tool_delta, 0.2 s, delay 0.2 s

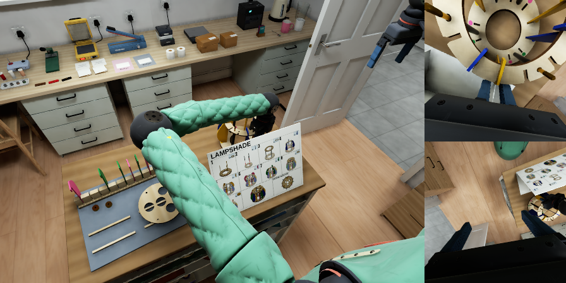R 602 434 746, 0 100 0, -95 0 -31, 110. L 241 841 748, -1 100 0, 78 0 63, 18. Base. Camera 970, 2 76 65, 100 -3 0

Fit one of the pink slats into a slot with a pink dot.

R501499500 L508483416500500501500 B500500500
